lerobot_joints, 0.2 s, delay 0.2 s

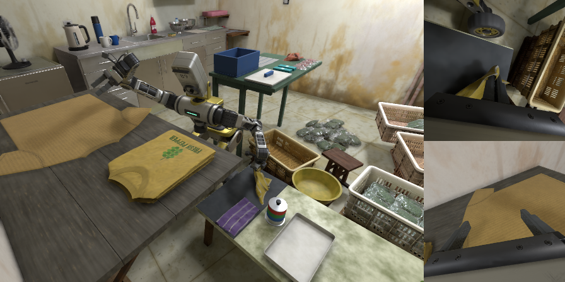R joints 130 33 -77 86 60 -106 -120, 515 -226 640, 81 -35 -46, -39 -92 1, 110. L joints -60 8 56 132 51 -115 50, -28 394 45, -34 -23 -91, -93 20 29, 3. Torso joints 5. Base. Camera 1018 773 1003, -68 -47 -56, -56 83 -2
{"right_j1.pos": 130.4, "right_j2.pos": 32.8, "right_j3.pos": -77.5, "right_j4.pos": 86.4, "right_j5.pos": 60.1, "right_j6.pos": -106.3, "right_j7.pos": -119.6, "right_grip.pos": 100, "left_j1.pos": -60.3, "left_j2.pos": 8.3, "left_j3.pos": 56.0, "left_j4.pos": 132.2, "left_j5.pos": 51.1, "left_j6.pos": -114.8, "left_j7.pos": 50.1, "left_grip.pos": 3, "t1.pos": 5.4, "forward.pos": 0.0, "left.pos": 0.0, "turn_left.pos": 0.0}

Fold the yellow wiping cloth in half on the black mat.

{"right_j1.pos": 130.4, "right_j2.pos": 32.8, "right_j3.pos": -77.5, "right_j4.pos": 86.4, "right_j5.pos": 60.1, "right_j6.pos": -106.3, "right_j7.pos": -119.6, "right_grip.pos": 100, "left_j1.pos": -60.8, "left_j2.pos": 7.8, "left_j3.pos": 56.1, "left_j4.pos": 132.4, "left_j5.pos": 51.0, "left_j6.pos": -114.5, "left_j7.pos": 49.7, "left_grip.pos": 5, "t1.pos": 5.4, "forward.pos": 0.0, "left.pos": 0.0, "turn_left.pos": 0.0}
